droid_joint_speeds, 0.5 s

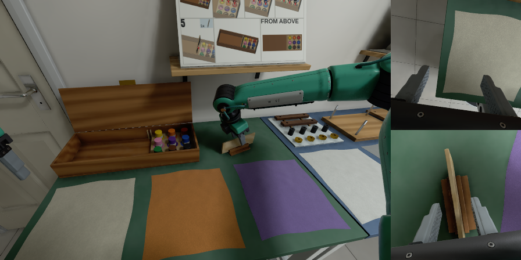R joints 119 40 -123 106 -90 90 -43, 588 -291 61, 10 -41 -91, -97 -23 0, 44. L joints 130 70 -107 120 112 -101 47, 441 353 179, 0 -1 -100, -6 -100 1, 76. Torso joints 456. Base. Head -12 36. Camera 140 -18 462, 79 -17 -59, -21 -98 0

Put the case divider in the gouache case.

[-0.03, 0.01, -0.01, 0.00, -0.03, -0.02, 0.00, 0.60, 0.00, 0.00, 0.00, 0.00, 0.00, 0.00, 0.00, 0.31, 0.000, 0.000, 0.000, 0.000, 0.00, 0.00]
